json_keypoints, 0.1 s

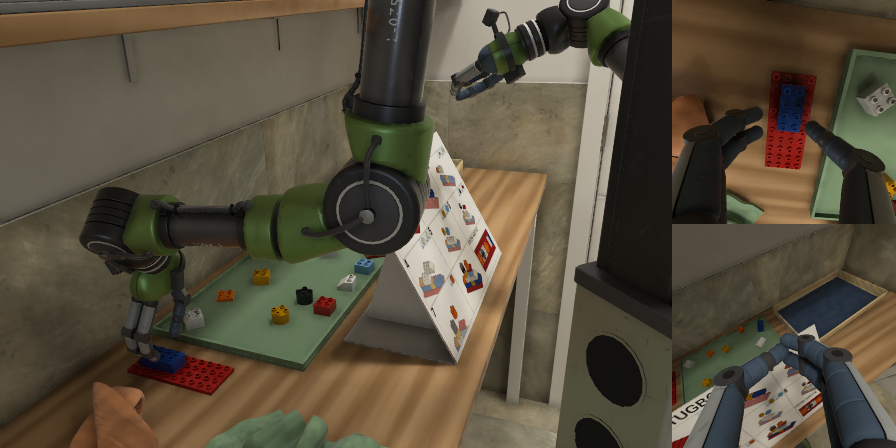R 481 -87 372, 78 26 -56, 28 -96 -6, 0, tips 0 -4 144, 12 5 146, -12 5 146. L 373 495 62, 8 10 -99, 73 -69 -1, 46, tips 0 32 145, 12 -31 147, -12 -30 147. Base. Camera -424 487 544, 87 -31 -38, -35 -93 -4
{"right": {"points": [386.4, -118.9, 439.1, 477.8, -77.8, 372.3, 483.3, -97.0, 371.1], "thumb": [0.0, -3.5, 143.6], "index": [11.5, 4.9, 146.0], "middle": [-11.5, 4.9, 146.0]}, "left": {"points": [363.3, 482.5, 181.0, 397.2, 472.0, 61.7, 349.6, 517.2, 62.3], "thumb": [0.0, 31.9, 145.3], "index": [11.5, -31.2, 146.9], "middle": [-11.5, -30.4, 146.6]}, "base": [0.0, 0.0, 0.000]}

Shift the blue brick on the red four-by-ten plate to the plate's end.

{"right": {"points": [386.2, -118.9, 439.0, 477.7, -77.8, 372.3, 483.2, -97.0, 371.1], "thumb": [0.0, -3.7, 143.7], "index": [11.5, 4.9, 146.1], "middle": [-11.5, 4.9, 146.1]}, "left": {"points": [396.8, 457.2, 181.2, 429.8, 444.6, 61.9, 385.2, 492.5, 62.5], "thumb": [0.0, 31.5, 145.4], "index": [11.5, -31.3, 146.8], "middle": [-11.5, -31.0, 146.6]}, "base": [-4.1, 2.4, 0.036]}
